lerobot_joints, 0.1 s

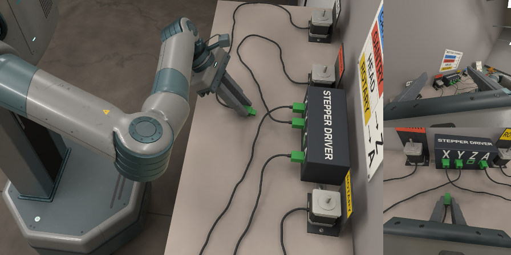R joints 80 24 -95 116 -141 96 105, 651 -80 19, 63 -14 -76, -21 -98 0, 21. L joints 33 59 -4 114 -75 47 3, 635 301 332, 63 -77 -7, -68 -59 44, 128. Torso joints 666. Camera 637 -783 870, -11 59 -80, 99 13 -3
{"right_j1.pos": 80.5, "right_j2.pos": 23.7, "right_j3.pos": -95.5, "right_j4.pos": 115.8, "right_j5.pos": -141.3, "right_j6.pos": 96.4, "right_j7.pos": 104.7, "right_grip.pos": 17, "left_j1.pos": 32.8, "left_j2.pos": 59.0, "left_j3.pos": -4.4, "left_j4.pos": 114.3, "left_j5.pos": -74.8, "left_j6.pos": 46.6, "left_j7.pos": 2.7, "left_grip.pos": 100, "t1.pos": 665.5}

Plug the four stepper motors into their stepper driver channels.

{"right_j1.pos": 83.2, "right_j2.pos": 24.4, "right_j3.pos": -93.1, "right_j4.pos": 117.2, "right_j5.pos": -137.8, "right_j6.pos": 97.8, "right_j7.pos": 103.0, "right_grip.pos": 0, "left_j1.pos": 32.8, "left_j2.pos": 59.0, "left_j3.pos": -4.4, "left_j4.pos": 114.3, "left_j5.pos": -74.8, "left_j6.pos": 46.6, "left_j7.pos": 2.7, "left_grip.pos": 100, "t1.pos": 665.6}
